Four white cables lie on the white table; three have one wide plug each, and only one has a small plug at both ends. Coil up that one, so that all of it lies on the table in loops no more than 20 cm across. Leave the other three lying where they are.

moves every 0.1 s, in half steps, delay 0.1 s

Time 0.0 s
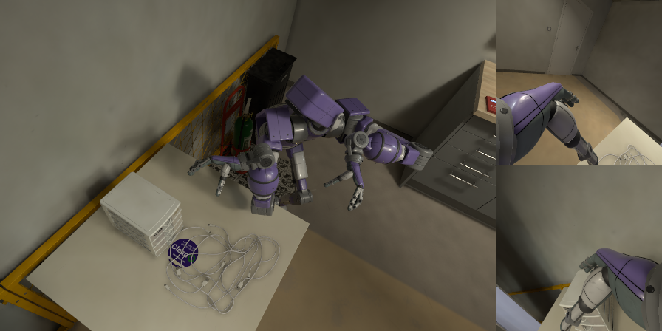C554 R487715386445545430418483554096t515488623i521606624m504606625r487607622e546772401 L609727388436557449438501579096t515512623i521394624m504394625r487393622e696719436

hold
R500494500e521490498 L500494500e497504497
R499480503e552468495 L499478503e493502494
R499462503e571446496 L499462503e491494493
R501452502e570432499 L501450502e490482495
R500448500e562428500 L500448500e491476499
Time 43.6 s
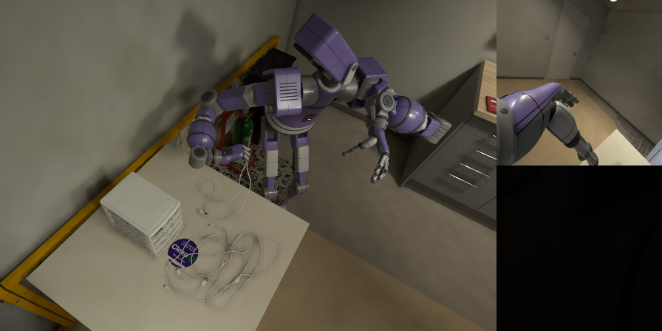C554 R527753444566573517571432517000t517538607i519551608m507545565r490542557e486729498 L608680388436557449438501579096t515512623i521394624m504394625r487393622e692683441

R463572559498518516500e508466565
R446570549498520516500e510472554
R435566536498520516500e512488536
R425562516499524513500e510504515 L500500500
R418560499501526513500e503508497
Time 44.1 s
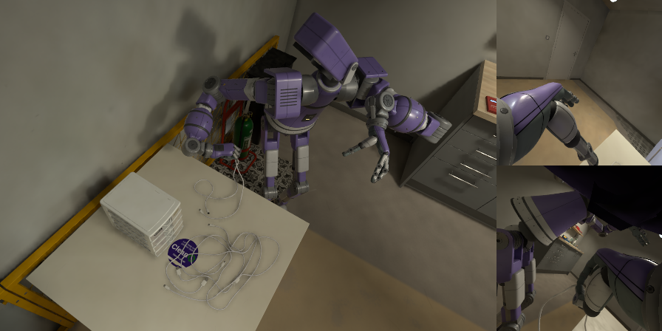C554 R514772457558581505581442506000t517538607i519551608m507545565r490542557e488722513 L609680388436557449438501579096t515512623i521394624m504394625r487393622e692683441

R417552481501526513500
R418546465501526514500
R420542449501526514500
R427538440501526513500
R428538431501526513500
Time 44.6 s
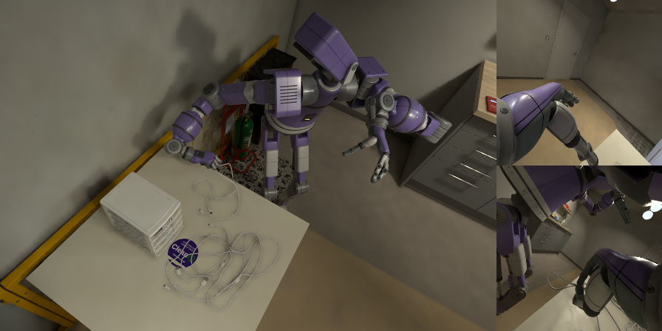C554 R492785449549587492586451485000t517538607i519551608m507545565r490542557e487726507 L609680388436557449438501579096t515512623i521394624m504394625r487393622e692683441

R434536429502526512500
R438538423502526512500
R447540424502526512500
R456538431504526511500
R467534442504522511500
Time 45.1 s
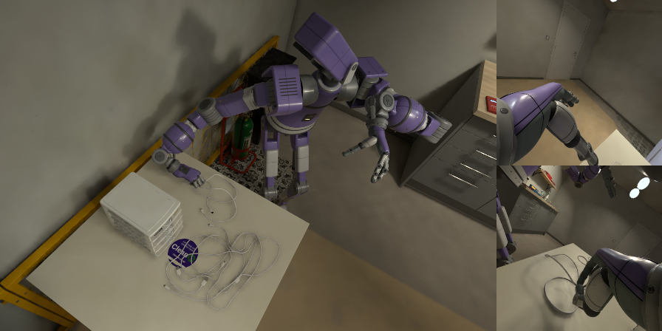C554 R476796431538591484584459463000t517538607i519551608m507545565r490542557e485731488 L608680388436557449438501579096t515512623i521394624m504394625r487393622e692683441

R478528455501518508500
R486522469500512506500
R492514484501506504500
hold
R499500498
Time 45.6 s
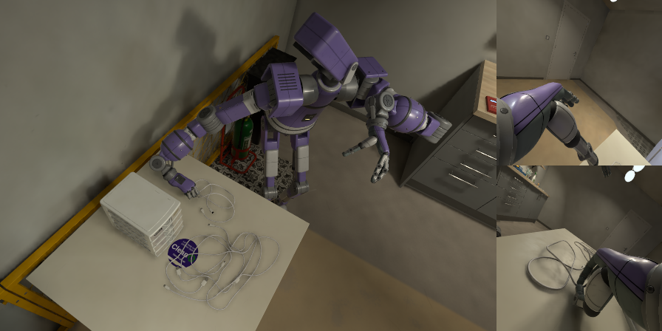C554 R471802422531593482581464453000t517538607i519551608m507545565r490542557e486733477 L608680388436557449438501579096t515512623i521394624m504394625r487393622e692683441

hold
hold
R483494496498510501500
R463486493497518499500
R447472491497528499500
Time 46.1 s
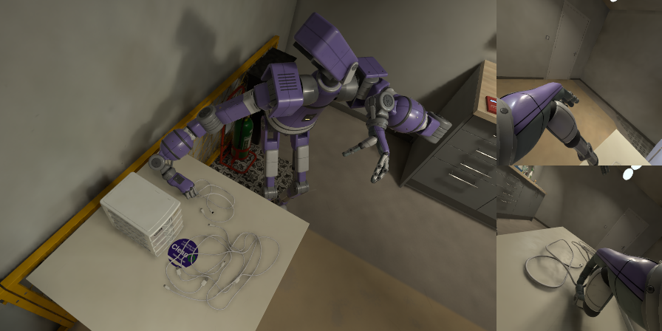C554 R468801422530593480578464449000t517538607i519551608m507545565r490542557e485733477 L609680388436557449438501579096t515512623i521394624m504394625r487393622e692683441

R440460489497536497500
R446450493497538497500e485478544
R458442497497538497500e490478573
R471432503497540497500
R479424508495540498500
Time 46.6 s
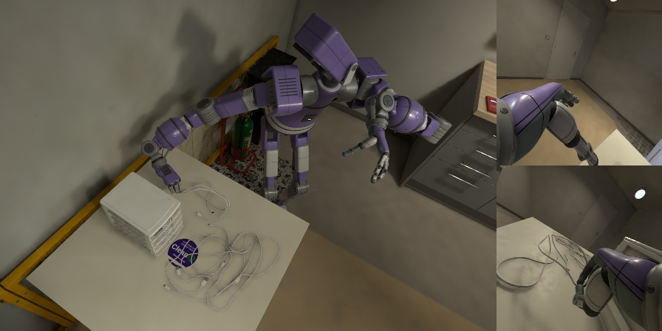C554 R454789420524592469557461428000t517538607i519551608m507545565r490542557e482728484 L608679388436557449438501579096t515512623i521394624m504394625r487393622e692683441

R490418513495540498500
R499414515495538498500
R507410519497532499500
R517408521500522500500e518454579
R525404520504504505500e505440558
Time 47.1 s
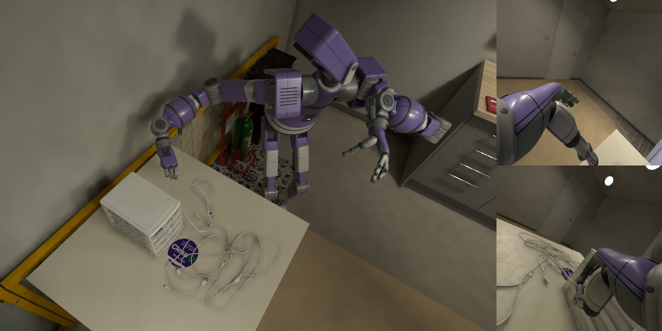C554 R453765423513591461530459414000t517538607i519551608m507545565r490542557e487722511 L608679388436557449438501579096t515512623i521394624m504394625r487393622e692683441

R532404522510486509500e494434534
R538404522514478509500e493444522
R545408521514476508500e497472510
R547412522514476508500e498482505
R552414523516476509500e495488498
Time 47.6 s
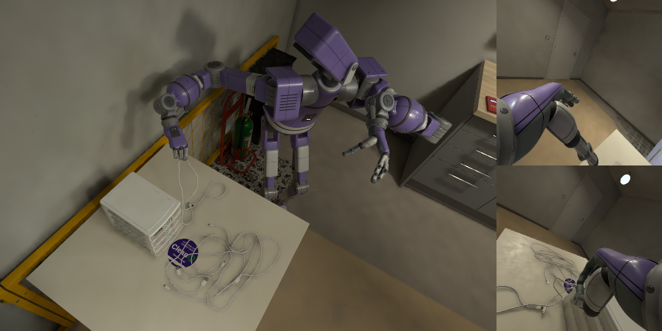C554 R463739429509595472544470415000t517538607i519551608m507545565r490542557e487708521 L609679388436557449438501579096t515512623i521394624m504394625r487393622e692683441

R560418522519474510500e491496488
R564420520517472511500e485492482
R569430518520468512500e480492471
R572444515520468514500e479486467
R571464505520468514500e476474466
